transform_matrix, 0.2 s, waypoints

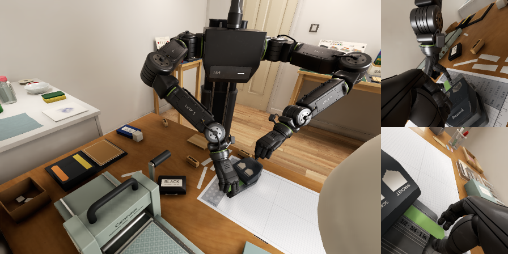R 584 -53 17, 0 0 -100, 89 46 0, 23, tips 12 22 105, 20 58 105, 6 57 106, -8 34 55, -18 33 50. L 491 68 80, 10 -16 -98, -49 85 -19, 0, tips 18 -37 67, 15 -40 104, 5 -37 63, -9 -34 55, -19 -32 50. Base. Camera 999 -198 520, -85 2 -53, 0 100 4
right matrix: -0.455 0.890 -0.002 0.584 0.890 0.455 -0.004 -0.053 -0.002 -0.003 -1.000 0.017; gripper: 0.023; thumb: 0.012 0.022 0.105; index: 0.020 0.058 0.105; middle: 0.006 0.057 0.106; ring: -0.008 0.034 0.055; little: -0.018 0.033 0.050
left matrix: -0.864 -0.494 0.096 0.491 -0.503 0.848 -0.165 0.068 0.000 -0.191 -0.982 0.080; gripper: 0.000; thumb: 0.018 -0.037 0.067; index: 0.015 -0.040 0.104; middle: 0.005 -0.037 0.063; ring: -0.009 -0.034 0.055; little: -0.019 -0.032 0.050
base: 0.000 0.000 0.000

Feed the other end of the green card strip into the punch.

right matrix: -0.455 0.890 -0.002 0.584 0.890 0.455 -0.004 -0.053 -0.003 -0.004 -1.000 0.017; gripper: 0.004; thumb: 0.013 0.026 0.104; index: 0.019 0.053 0.105; middle: 0.006 0.052 0.105; ring: -0.009 0.034 0.055
left matrix: -0.864 -0.494 0.096 0.492 -0.503 0.848 -0.165 0.068 0.000 -0.191 -0.982 0.080; thumb: 0.018 -0.037 0.068; little: -0.019 -0.032 0.051
